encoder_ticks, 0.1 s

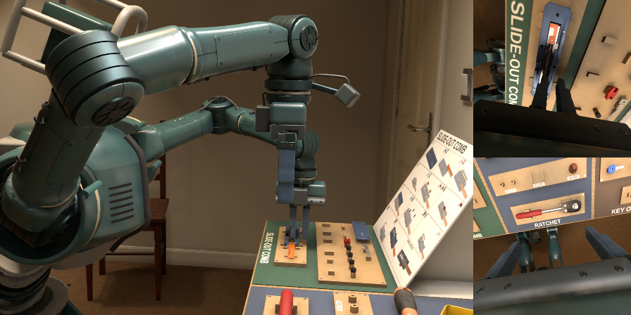R joints 144 39 -117 95 -50 98 -132, 414 -202 251, 0 0 -100, 0 -100 0, 110. L joints 112 52 -113 104 102 -82 -44, 455 251 35, 0 0 -100, 100 -4 0, 15. Torso joints 256. Base. Camera 403 -1007 432, -7 98 -18, 100 8 2
3682,2496,719,3124,1478,3162,548,110,3324,2636,766,3228,3210,1110,1549,15,256,0,0,2048

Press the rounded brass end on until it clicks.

3682,2496,719,3125,1478,3162,549,110,3325,2638,766,3232,3209,1110,1551,15,256,0,0,2048
